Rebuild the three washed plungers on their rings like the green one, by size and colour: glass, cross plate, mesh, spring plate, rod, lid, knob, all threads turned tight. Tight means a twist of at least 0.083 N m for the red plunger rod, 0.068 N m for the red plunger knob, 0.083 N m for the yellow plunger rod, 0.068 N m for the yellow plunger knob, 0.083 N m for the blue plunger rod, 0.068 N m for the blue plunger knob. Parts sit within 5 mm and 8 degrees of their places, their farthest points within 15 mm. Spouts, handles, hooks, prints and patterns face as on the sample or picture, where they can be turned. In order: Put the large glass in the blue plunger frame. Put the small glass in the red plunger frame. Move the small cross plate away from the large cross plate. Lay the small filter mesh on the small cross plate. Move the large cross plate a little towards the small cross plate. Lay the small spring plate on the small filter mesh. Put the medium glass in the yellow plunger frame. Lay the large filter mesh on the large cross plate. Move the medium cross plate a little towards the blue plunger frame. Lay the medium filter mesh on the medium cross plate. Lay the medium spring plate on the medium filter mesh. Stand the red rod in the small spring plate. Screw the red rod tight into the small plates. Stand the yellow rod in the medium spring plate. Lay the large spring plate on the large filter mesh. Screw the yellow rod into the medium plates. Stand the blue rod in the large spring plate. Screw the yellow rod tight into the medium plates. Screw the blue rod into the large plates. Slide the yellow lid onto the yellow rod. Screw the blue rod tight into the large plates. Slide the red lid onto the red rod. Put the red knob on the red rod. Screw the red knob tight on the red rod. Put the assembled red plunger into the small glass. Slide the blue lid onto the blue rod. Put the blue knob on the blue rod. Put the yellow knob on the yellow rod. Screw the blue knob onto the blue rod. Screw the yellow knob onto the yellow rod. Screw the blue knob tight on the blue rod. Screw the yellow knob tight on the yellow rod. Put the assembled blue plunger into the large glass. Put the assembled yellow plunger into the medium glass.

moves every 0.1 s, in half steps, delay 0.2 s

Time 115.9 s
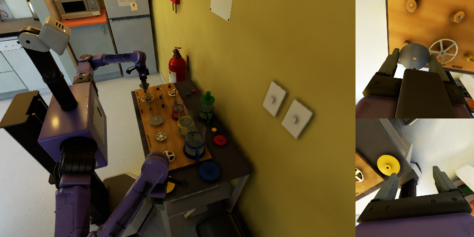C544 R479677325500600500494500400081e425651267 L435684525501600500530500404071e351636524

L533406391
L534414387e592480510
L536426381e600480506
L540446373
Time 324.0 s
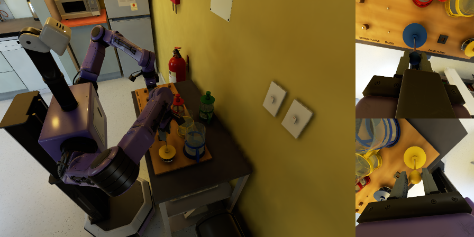C544 R480660387500600500471500404035e459594307 L459653454500600500520500402026e394590506

R498500499500354500500 L500500500500646500500e523548523
R500500500500352500500 L500500500500648500500
R500498500500352500500 L500500500500648500500e522550520
R500498500500352500500 L500500500500648500500
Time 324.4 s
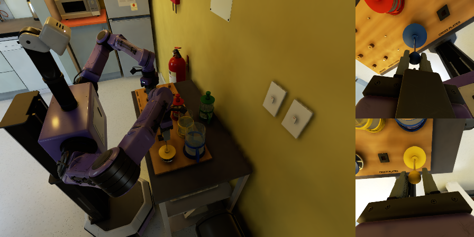C544 R480660387500600500548500412035e460595307 L459653454500600500443500418026e398598511

R500500500502354501500 L500500500500648500500e522548515
R500500500502354501500 L498500499500646500500
R500500500502354501500 L500500500500646500500e521548512
R500500500500354500500 L500500500500646500500
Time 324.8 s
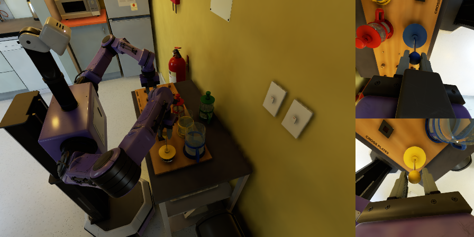C544 R480660387500600500597500475035e460595307 L459653454500600500401500485026e401605514

R500500500500354500500 L500500500500648500500
R498500499500352500500 L500500500500648500500e521546506
R500500500500352500500 L498500499500648500500
R500500500500352500500 L498500499500648500500
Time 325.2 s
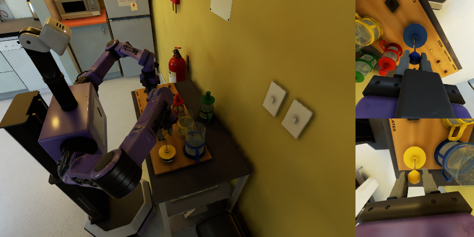C544 R480660387500600500586500552035e460596306 L459653454500600500421500561026e404612516

R500500500500354500500 L498500499500648500500e522548502
R500500500500354500500 L500500500500648500500
R498500499500356500500 L500500500500648500500
R498500499500372500500 L500500500500646500500e520550498
